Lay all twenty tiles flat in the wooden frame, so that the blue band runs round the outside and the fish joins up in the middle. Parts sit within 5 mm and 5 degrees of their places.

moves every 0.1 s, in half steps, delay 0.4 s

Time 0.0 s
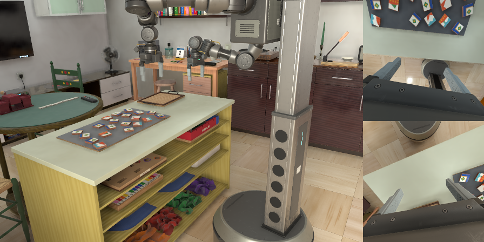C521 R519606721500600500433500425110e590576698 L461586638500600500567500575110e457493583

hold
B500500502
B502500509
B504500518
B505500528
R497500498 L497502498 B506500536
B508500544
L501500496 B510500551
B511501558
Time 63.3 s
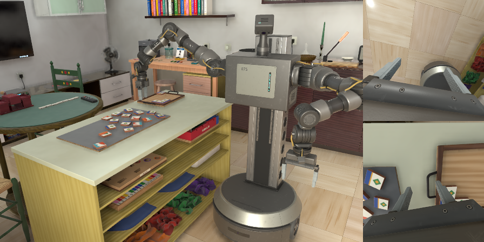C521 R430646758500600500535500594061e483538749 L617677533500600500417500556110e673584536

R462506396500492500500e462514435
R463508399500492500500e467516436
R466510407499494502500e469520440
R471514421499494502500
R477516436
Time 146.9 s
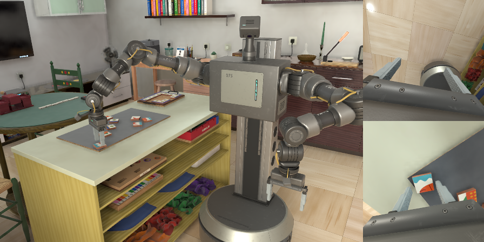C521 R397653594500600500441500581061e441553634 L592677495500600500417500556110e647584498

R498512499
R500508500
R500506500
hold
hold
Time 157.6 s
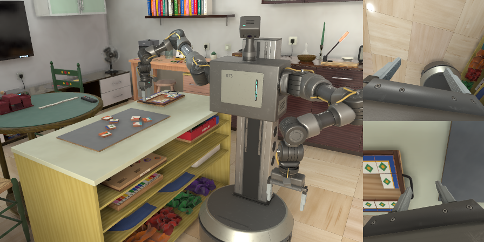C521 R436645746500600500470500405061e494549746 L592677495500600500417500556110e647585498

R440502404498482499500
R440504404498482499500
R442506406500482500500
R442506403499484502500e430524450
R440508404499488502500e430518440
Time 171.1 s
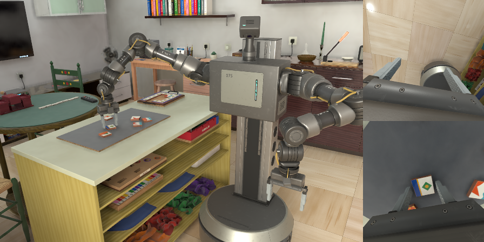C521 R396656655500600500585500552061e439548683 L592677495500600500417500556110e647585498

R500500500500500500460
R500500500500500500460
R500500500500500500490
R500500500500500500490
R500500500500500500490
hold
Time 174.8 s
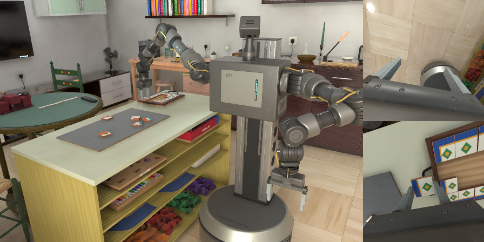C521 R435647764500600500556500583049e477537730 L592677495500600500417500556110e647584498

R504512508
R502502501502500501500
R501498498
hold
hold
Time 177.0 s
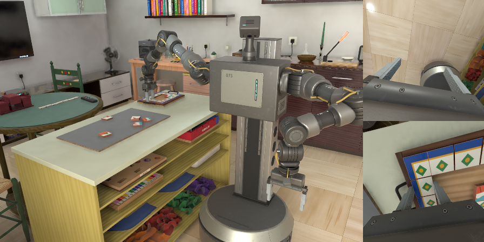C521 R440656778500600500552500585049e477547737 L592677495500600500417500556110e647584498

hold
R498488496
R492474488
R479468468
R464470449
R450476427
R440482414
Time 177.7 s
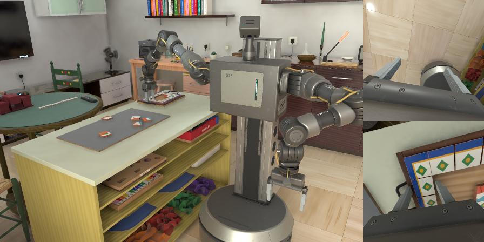C521 R440655778499600500552500585061e477546737 L592677495500600500417500556110e647584498

R435486405
R433490404
R435492402498502499500
R435496405
R433498404
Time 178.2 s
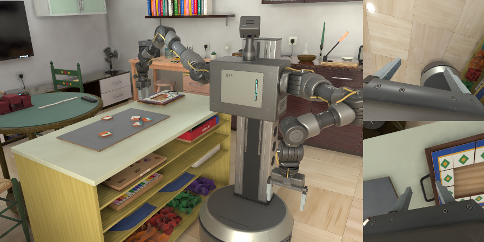C521 R430648763499600500552500585061e473539729 L592677495500600500417500556110e647584498

R432500403500502500500
R433500404
R435502402
R433502404499502502500
R435506405
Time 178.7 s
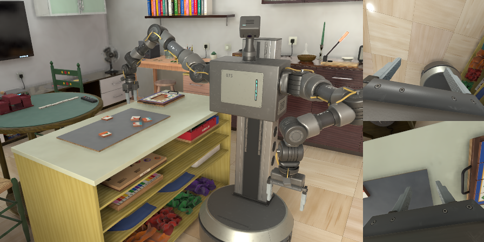C521 R412646738500600500553500585061e464538719 L592677495500600500417500556110e647584498

R437508409
R440512412500500500500
R447514422
R459518439
R473520463499502502500
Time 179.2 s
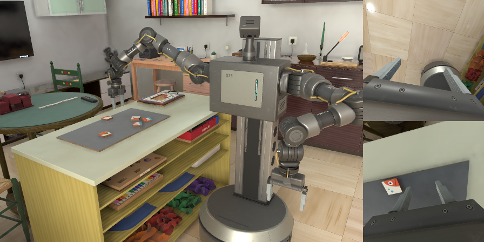C521 R395647713500600500555500584061e452542708 L592677495500600500417500556110e647584498

R486520482
R495512493
R497504498
hold
hold
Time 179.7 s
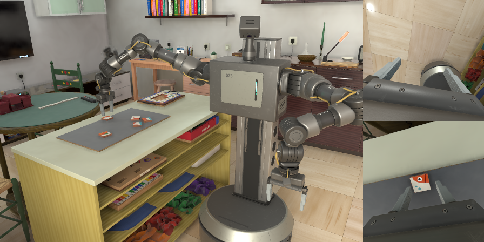C521 R383651695500600500555500584061e442550696 L592677495500600500417500556110e647584498

hold
R500504500500498500500
R501510498
R501514498
R500514500
R500510500
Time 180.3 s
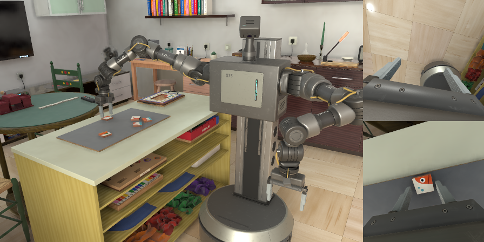C521 R382653694500600500555500583061e441552695 L592677495500600500417500556110e647584498

R500506500
hold
hold
R500500500500500500460
R500500500500500500460
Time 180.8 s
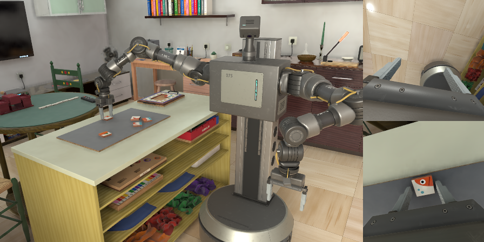C521 R382656694500600500555500584061e441554695 L592677495500600500417500556110e647584498

R502500501500500500460
R502500501500500500460
R500500500500500500490
R500500500500500500490
R500500500500500500490
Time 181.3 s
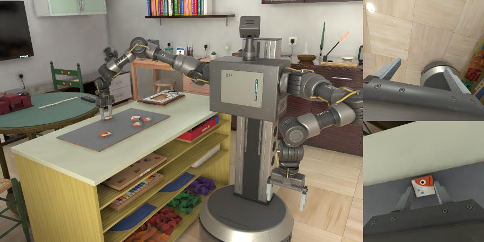C521 R382656694500600500555500584050e441554695 L592677495500600500417500556110e647584498

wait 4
R503488502
R507476508500502500500
R512472517500512500500
R519476528500522500500
R525482535500532500500
R529486544500538500500
R534488550500540500500
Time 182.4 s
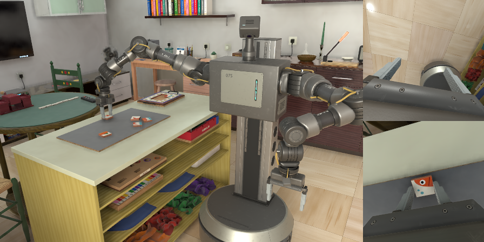C521 R383654695500600500555500584049e442552696 L592677495500600500417500556110e647584498

R538488555501540498500
R538488558501540498500e530484536
R539490557500540500500e533482536
R539492557500540500500e533488539
R539494557500540500500
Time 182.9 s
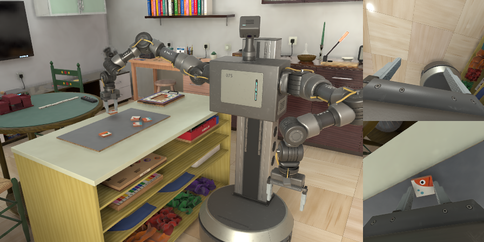C521 R389650705499600500576501564049e448548706 L592677495500600500417500556110e647584498

R538494558500540500500
R540496559500540500500
R538496558501538498500
R539496557501538498500
R539496557500540500500
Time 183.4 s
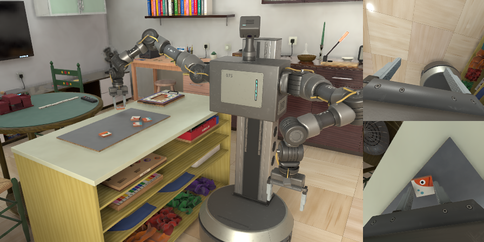C521 R399647720499600500594501533049e457545716 L592677495500600500417500556110e647585498

R539496557500540500500
R538496558500540500500
R538496558500540500500
R538496558500540500500
R540498559501540498500
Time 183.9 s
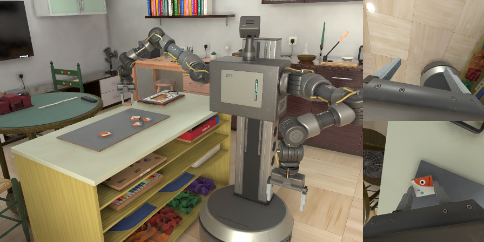C521 R409647735500600500600500497049e466544726 L592677495500600500417500556110e647585498

R540498559501540498500
R539498557500540500500
R539498557500540500500
R538500558500540500500
R538500558500540500500
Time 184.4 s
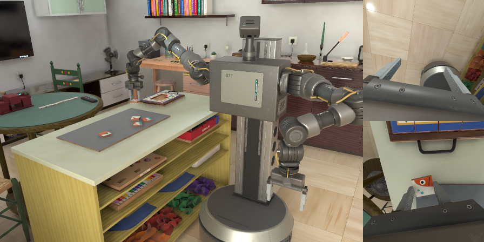C521 R419646750500600500592500462049e474544733 L592677495500600500417500556110e647585498

R538500558500540500500
R538498558500540500500
R539498557500540500500
R539500557501540498500
R539502557501540498500
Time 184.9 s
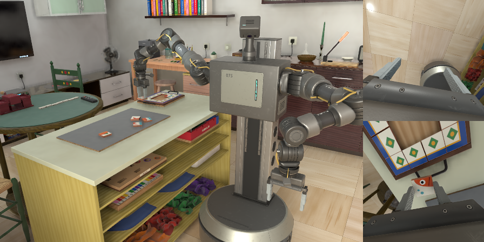C521 R429646765500600500573500431049e482547740 L592677495500600500417500556110e647585498

R538502558502540501500
R538502558502538501500
R540502559500538500500
R538502558500540500500
R537504557501540498500
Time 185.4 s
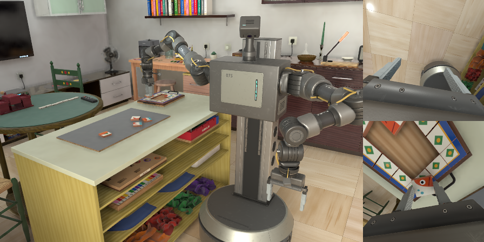C521 R440646781500600500543500410049e488551745 L592677495500600500417500556110e647585498

R538504555501540498500
R536504551500540500500
R531504548500540500500
R528506542500540500500
R523508536501540498500
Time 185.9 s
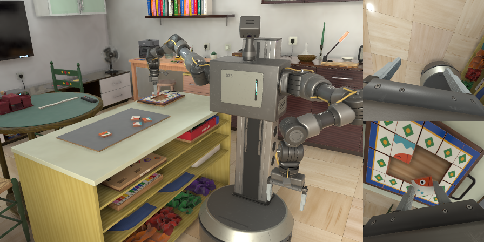C521 R450647796500600500508500400049e491557749 L592677495500600500417500556110e647585498

R519510528501540498500
R514510521500538500500
R509510515502532501500
R505510507500524500500
R502506501500514500500
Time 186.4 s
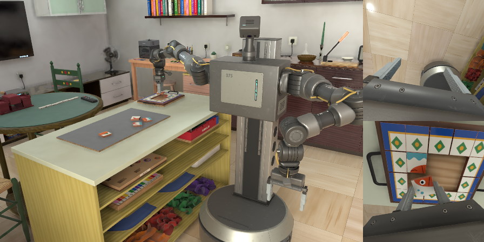C521 R458649808500600500472500404049e489566750 L592677495500600500417500556110e647585498

R500502500
hold
hold
R503502500
R503506500
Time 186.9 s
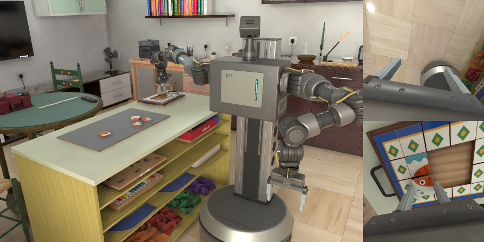C521 R460651811500600500448500414049e487572751 L592677495500600500417500556110e647585498

R500510500
R500512500
R500512500
R502508501
R500504503
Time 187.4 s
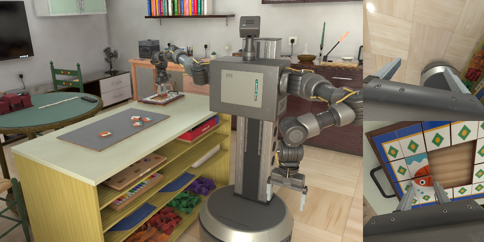C521 R460652811500600500448500415049e488573751 L592677495500600500417500556110e647584498

R502502501
R500502500
hold
hold
R500500500500500500512
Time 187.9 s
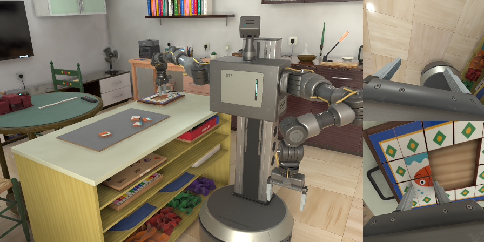C521 R460654811500600500448500414049e487574751 L592677495500600500417500556110e647584498

hold
hold
hold
hold
hold
R499486494
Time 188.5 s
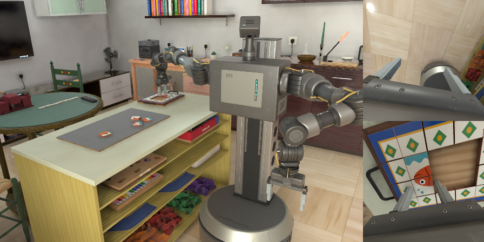C521 R460655811500600500448500415061e487575751 L592677495500600500417500556110e647584498

R498476486
R493472464
R484474439e549440506
R476474415500496500500
R469478397500494500500
R467484390500492500500
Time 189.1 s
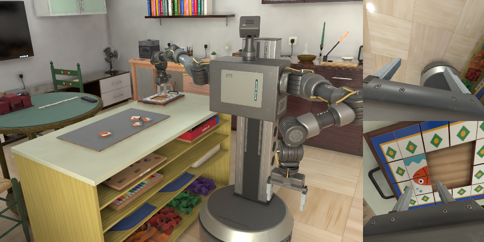C521 R460652809500600500448500415061e489572751 L592677495500600500417500556110e647584498

R467490387497490500500
R468494386497488500500
R468496386497486500500
R470498387498484499500
R468498386498484499500
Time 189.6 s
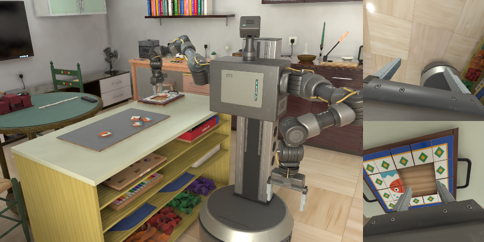C521 R453646785500600501452501412061e502559753 L592677495500600500417500556110e647585498

R467500387497482500500e470476484
R470500387497482500500e462474480
R471502385498482499500
R470502387498482499500
R467504387497482500500
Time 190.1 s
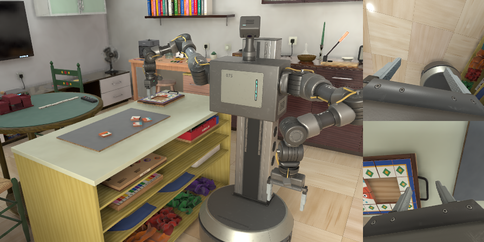C521 R444645756500600501464501407061e503556752 L592677495500600500417500556110e647584498

R467504387497482500500
R468506388500484500500
R468508388500486500500e425506463
R469510391500488500500e425500456
R471514398500490500500
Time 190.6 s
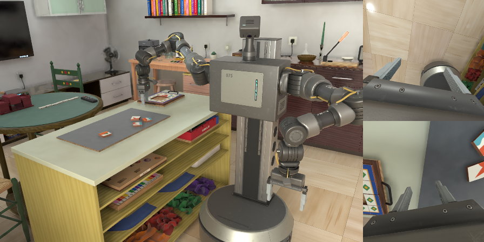C521 R436645726500600500480500402061e491553747 L592677495500600500417500556110e647584498

R475518412497492500500
R481520431497494500500
R488520457500496500500
R495520478500496500500
R499514492
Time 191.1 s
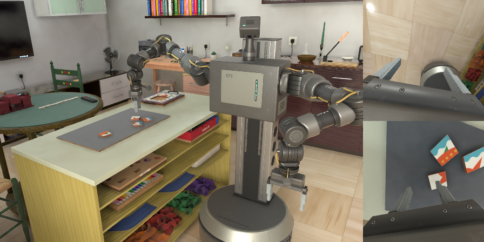C521 R429648698500600501491501400061e472555737 L592677495500600500417500556110e647585498

hold
hold
hold
R499506502
R499512502
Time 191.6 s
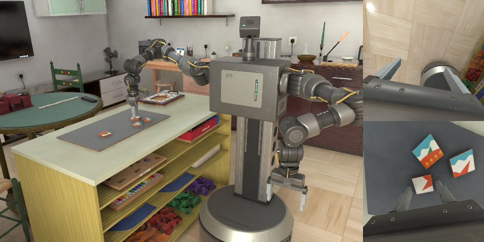C521 R426653690500600500495500400061e463560732 L592677495500600500417500556110e647585498

R499516502
R502514501
R502510501
R500506500
hold
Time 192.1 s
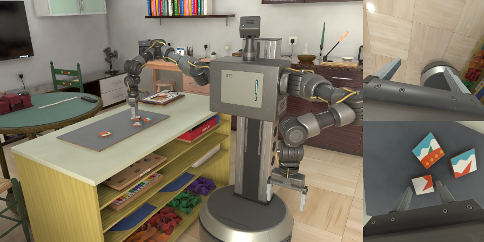C521 R426654690500600500495500400061e463561732 L592677495500600500417500556110e647585498

hold
R500500500500500500460
R500500500500500500460
R500500500500500500460
R500498500500500500460
R500498500500500500490
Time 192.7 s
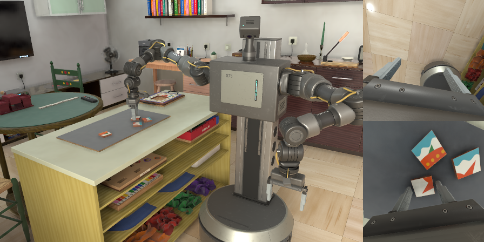C521 R426657690500600500495500400061e462562732 L592677495500600500417500556110e647585498

R502500501500500500490
R502500501500500500490
hold
hold
hold
hold
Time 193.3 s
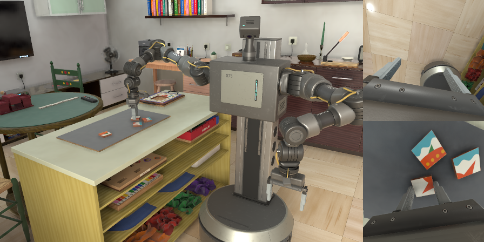C521 R426657690500600500495500400049e462562732 L592677495500600500417500556110e647585498

R500486503
R503474510
R510466533500496500500
R514466560500492500500
R519472586500486500500
R522480601500478500500
R524484611500472500500
